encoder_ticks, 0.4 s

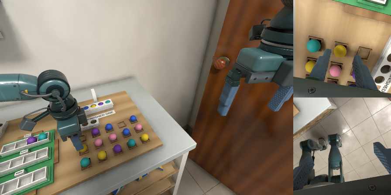R joints 129 64 -95 122 -60 106 -119, 323 -259 255, 0 0 -100, 0 -100 0, 110. L joints 109 43 -114 110 -81 76 -6, 430 175 69, 1 1 -100, 94 34 1, 41. Torso joints 354. Base. Camera 116 -11 448, 81 -10 -58, -12 -99 0
3513,2781,961,3436,1369,3250,694,110,3284,2533,755,3301,1125,2908,1978,41,354,0,0,2048

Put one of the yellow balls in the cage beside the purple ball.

3513,2782,962,3436,1369,3250,694,110,3278,2527,756,3304,1121,2902,1987,41,354,0,0,2048
